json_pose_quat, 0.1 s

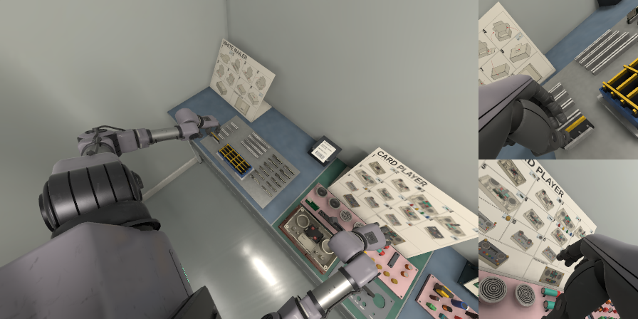R 619 -189 138, 34 -19 -92, 88 -27 38, 96, tips 15 -12 123, 26 105 124, 5 106 125, -16 106 122, -40 102 103. L 367 571 77, 1 0 -100, -100 -8 -1, 10, tips 15 -34 124, 22 -60 125, 5 -60 125, -11 -40 66, -27 -38 59. Base. Camera 193 51 869, 23 36 -90, 84 -55 0
{"right": {"position": [0.619, -0.189, 0.138], "rotation": [0.181, 0.792, 0.577, 0.085], "gripper": 0.096, "thumb": [0.015, -0.012, 0.123], "index": [0.026, 0.105, 0.124], "middle": [0.005, 0.106, 0.125], "ring": [-0.016, 0.106, 0.122], "little": [-0.040, 0.102, 0.103]}, "left": {"position": [0.367, 0.571, 0.077], "rotation": [0.004, -0.734, 0.679, -0.006], "gripper": 0.010, "thumb": [0.015, -0.034, 0.124], "index": [0.022, -0.060, 0.125], "middle": [0.005, -0.060, 0.125], "ring": [-0.011, -0.040, 0.066], "little": [-0.027, -0.038, 0.059]}, "base": [0.000, 0.000, 0.000]}

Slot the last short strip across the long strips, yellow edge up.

{"right": {"position": [0.619, -0.190, 0.138]}, "left": {"position": [0.366, 0.572, 0.062], "rotation": [0.006, -0.738, 0.675, -0.004], "thumb": [0.015, -0.035, 0.124], "index": [0.021, -0.059, 0.125]}}
